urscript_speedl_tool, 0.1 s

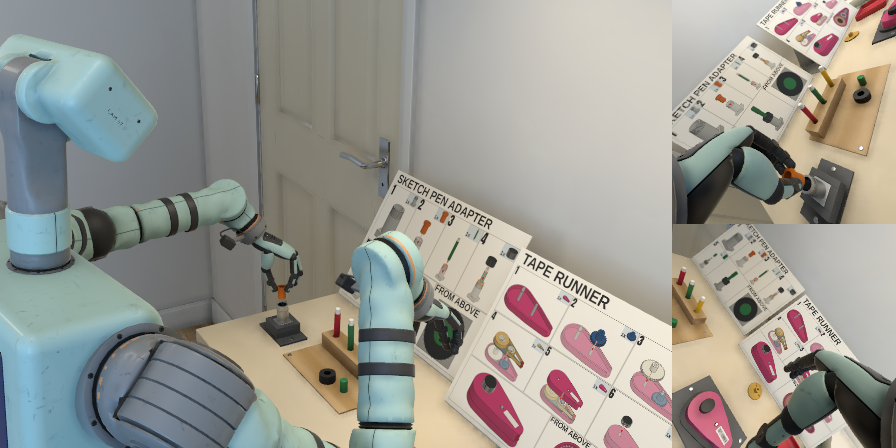R 130 626 1020, 0 100 0, 75 0 66, 81, tips 13 -10 103, 18 89 104, 3 90 105. L -103 745 1475, 2 100 -2, -100 2 -8, 12, tips 13 -26 104, 18 -49 105, 3 -52 106. Camera 851, 0 38 92, 100 0 0

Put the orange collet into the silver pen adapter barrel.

speedl(in_tool([0.000, 0.000, 0.000, 0.00, 0.00, 0.00]), a=5) # right
rq_move(0) # right
set_thumb([0.000, 0.000, 0.000]) # right
set_index([0.000, 0.000, 0.000]) # right
set_middle([0.000, 0.000, 0.000]) # right
speedl(in_tool([-0.011, -0.001, 0.028, -0.04, 0.34, -0.02]), a=5) # left
rq_move(253) # left
set_thumb([0.000, 0.000, 0.000]) # left
set_index([0.000, 0.000, 0.000]) # left
set_middle([0.000, 0.000, 0.000]) # left
